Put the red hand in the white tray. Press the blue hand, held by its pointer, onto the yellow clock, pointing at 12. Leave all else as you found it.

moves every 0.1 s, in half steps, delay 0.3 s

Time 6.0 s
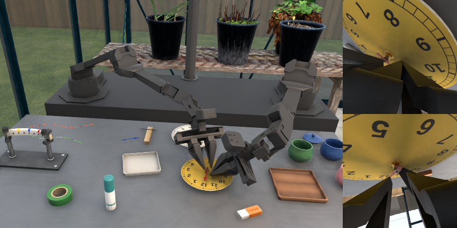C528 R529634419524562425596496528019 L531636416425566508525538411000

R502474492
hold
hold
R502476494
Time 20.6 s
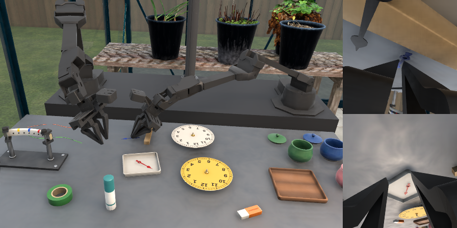C528 R452626442546588488533496594029 L468639472431571483528503404005

hold
L498490498498498502504
L500490498500500502503
L498492500500500502497
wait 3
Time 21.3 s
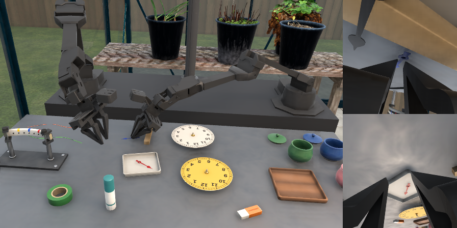C528 R452626442546588488533496594029 L467640472431571482528503404007

hold
hold
hold
hold
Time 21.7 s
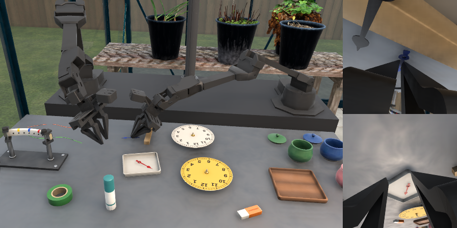C528 R452626442546588488533496594029 L467640472431570483528503404003

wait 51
L498480496498500502500
L494470494
L492462494498498504500
L492446492
L498410492496498508500
L510372490494498512500
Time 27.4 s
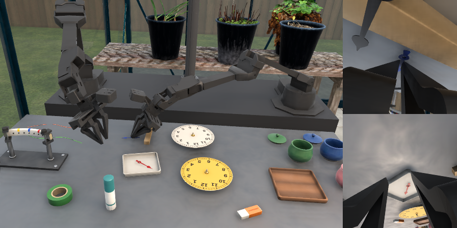C528 R452626442546588487533496594029 L467639472432571483528503404003

L534352478494488512500
L558340461496478512500
L579362443498464510500
L595396429498458506500
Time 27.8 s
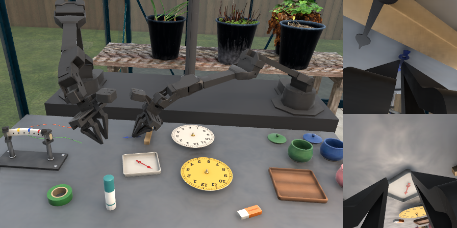C528 R452626442546588487533496594029 L470636472433572482529503404003

L601420423498454504500
R504464492492500498503 L603428421496454506500
R524470484494498494500 L601430419496452506500
R550476476494496492503 L599428417494452508500
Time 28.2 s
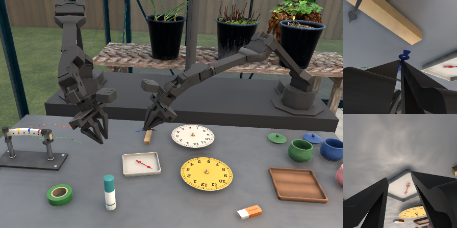C528 R452626442546588487533496594029 L484628464440574470549505413003

R592476465494492486500 L593430415494452506500
R626480459494488482500 L589434413494454506500
R646476455494484478500 L581452411496454502500
R656470452492484476505 L575468409500452500500
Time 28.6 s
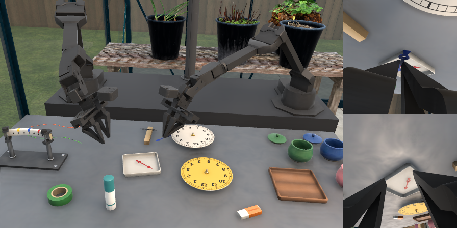C528 R457624440549586487532497595034 L500628452451576457570505429003

R654468450492484476500 L571468407500452498500
R652466450492484476503 L569466405498452500500
R648472453492486476500 L571476407496452498500
R638482459492486478506 L569478409496454500500
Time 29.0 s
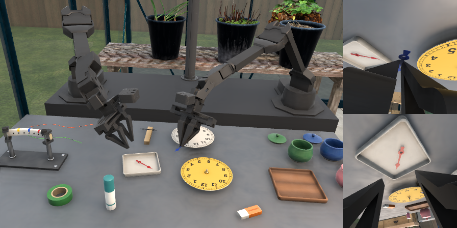C528 R476623434557581488525496597039 L511628441463577448585504447003

R618504469 L557486417494462500500
R592524477494494488500 L543496426494472500500
R566528485 L525504442494482502500
R546522490 L512506456
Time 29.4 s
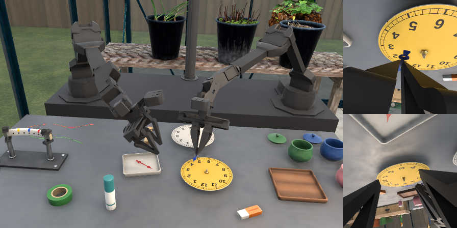C528 R499622426567573491517497599048 L524627427481578440596503472003

R530504492 L504498472
R518490492496502496503
hold
hold
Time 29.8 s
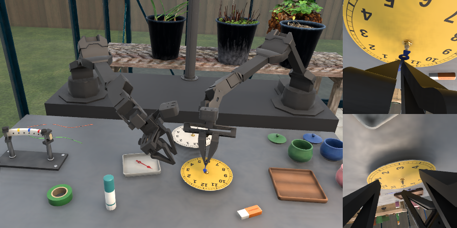C528 R507629425569572492515497599048 L527631420486577438598501480003

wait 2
L494478486
L494480484494500504500
L496482480
L496482480494500504500
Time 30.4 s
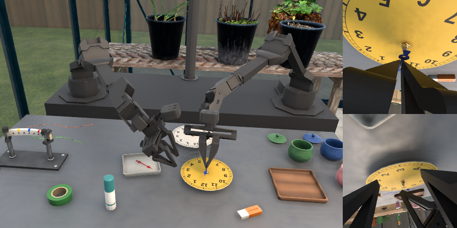C528 R508630425569572491516497599051 L528631420486577438598501480003

L496482482
L496482482492500504500
L496480486
hold
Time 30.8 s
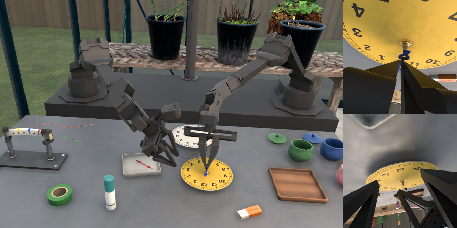C528 R508630425569572491516497599051 L527632418486577438598502480003

hold
hold
L496484494498500504500
L496488494
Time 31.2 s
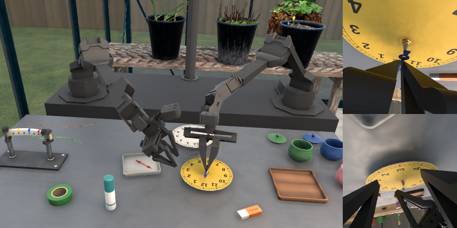C528 R508630425569572491516497599051 L527632417486576436598501480003

L496492494500500504500
L498494494
L498492494
hold
R508478496
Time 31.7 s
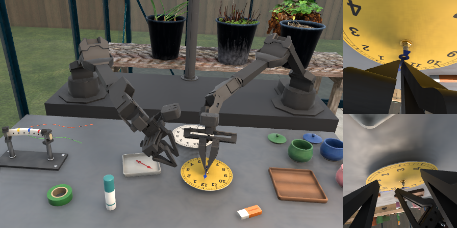C528 R508630425569572491516497599051 L527633417486577437598502480003

L498488494498500502500
hold
hold
L502498498500500500500
L506512500502498498500
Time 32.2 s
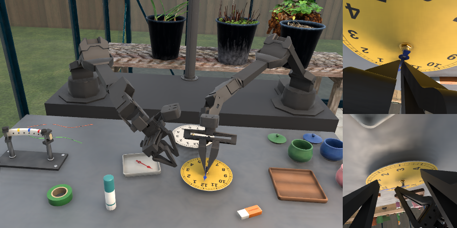C528 R508630425569572491516497599051 L527634417486577437598502480003

L510522504504498496500
L512528506506498496500
L516536508508496494500
L516540510510496494500
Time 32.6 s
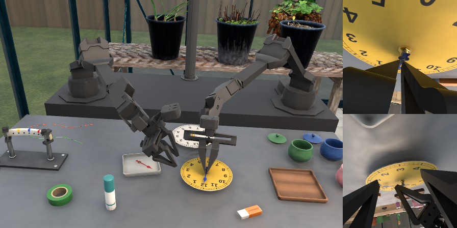C528 R508630425569572491516497599051 L527635418486577438598502480003

L518542510
hold
hold
L508512504504498498500
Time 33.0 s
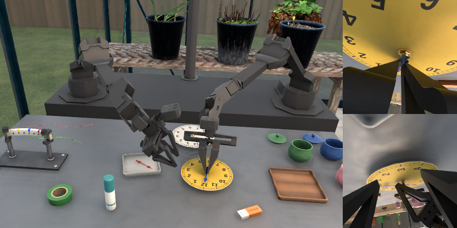C528 R508630425569572491516497599051 L528635418487578438598502481003

L500484500500500502500
L496468498494500506500
L494458498490500510500
L494456500486500510500
L494456500482502510500
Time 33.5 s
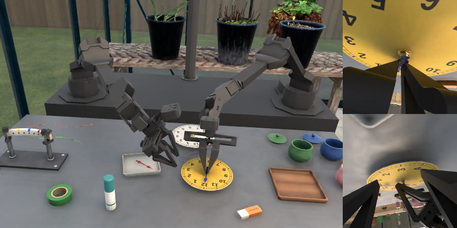C528 R508630425569572491516497599051 L528635418487578438598502481003

L494456500482502510500
L494456500482502510500
L494458502484502510500
L494458502486502510500
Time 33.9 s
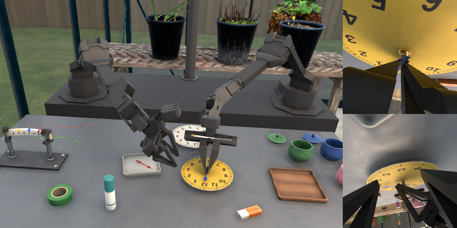C528 R508630425569572491516497599051 L528635418485573434598503481003

hold
hold
L498488504498500502500
L504516506504500498500
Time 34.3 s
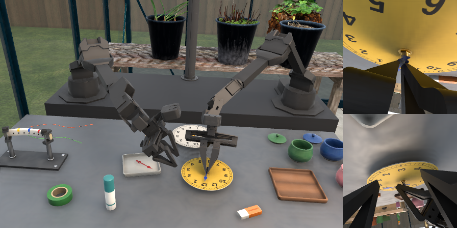C528 R508630425569572491516497599051 L528635418483569430598505480003

L506530508506498496500
L510540510508498496500
L512546512510496494500
L514552514512496494500
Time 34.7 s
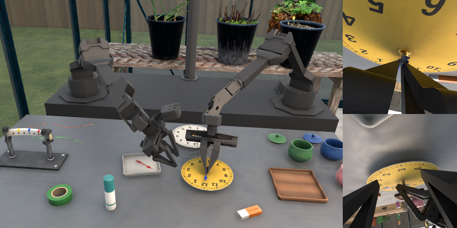C528 R508630425569572491516497599051 L528635418482569430598505480003

L514552514
L512552514
hold
hold
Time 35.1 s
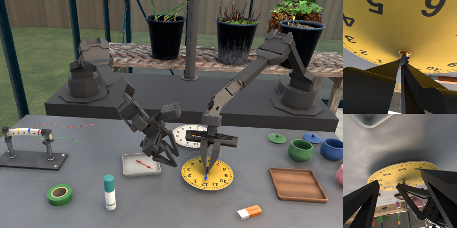C528 R508630425569572491516497599051 L528635418482569430598505480003

L504510506502498498500
L496474498498500504500
L492462494494502506500
L490458492
L488454490
L488452490492502506500
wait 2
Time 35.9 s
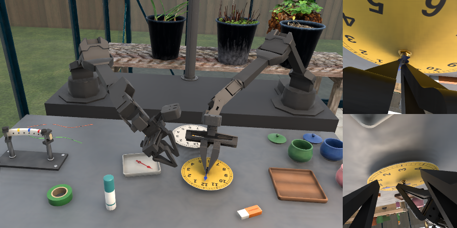C528 R508630425569572491516497599051 L528635418482569430598505480003

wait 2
L496468498496500506500
L500478502500500504500
L502480504
L500476502498500504515
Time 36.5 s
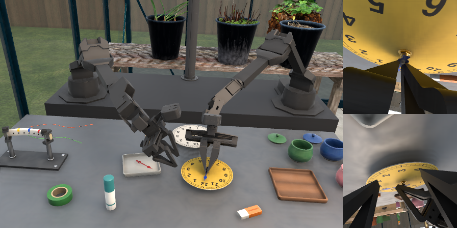C528 R508630425569572491516497599051 L528634418482569430598505480003

hold
hold
hold
hold
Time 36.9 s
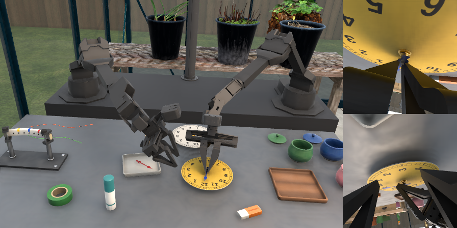C528 R508630425569572491516497599051 L528635418482569430598505480016

hold
R506466496 L486460496496502506500
R504452496 L478446492496504508500
R494424496494500496500 L472434490
R482394498490500496500 L474426490494502508500
R462364498 L488414504
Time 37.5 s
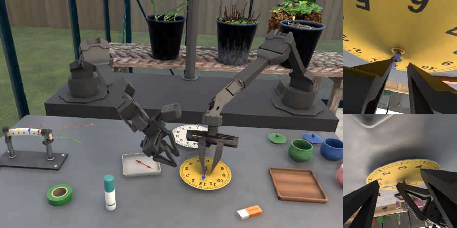C528 R508630425569572491516497599051 L528635419482569430598505480018

R448338501 L500398524494500508505
R442338503 L508366548
R446354505 L515336566492500510508
R458376504 L515326572
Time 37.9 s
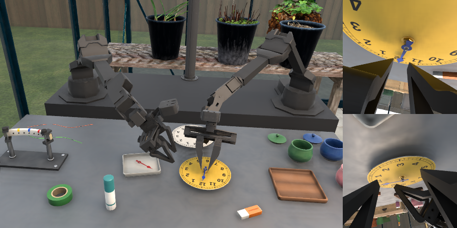C528 R505625426568573492516496599051 L526632418481570431598506479018

R470396504 L515336570
R482414502 L515362556
L510386542
L508412526494502506500
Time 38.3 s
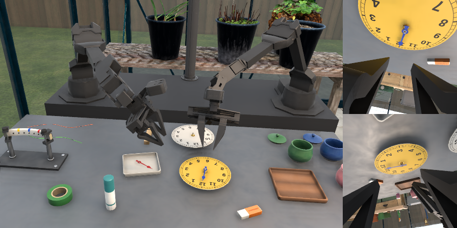C528 R497611426568572491516496599051 L529615429481569431598506479028

L504430514494502506503
hold
hold
hold
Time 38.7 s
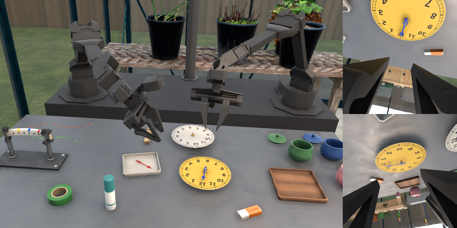C528 R496610427568572491516496599051 L531608434481569431598506479028

hold
hold
hold
hold
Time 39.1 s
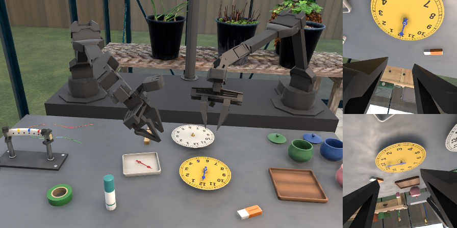C528 R496610427568572492516496599051 L531608434481569431598506479031

hold
hold
hold
hold
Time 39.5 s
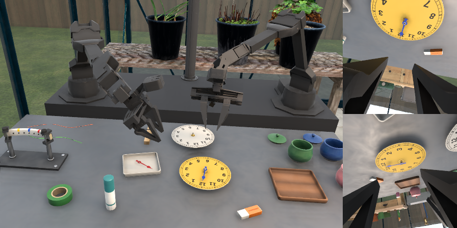C528 R496610427568572492516496599051 L531608434481569431598506479031

done
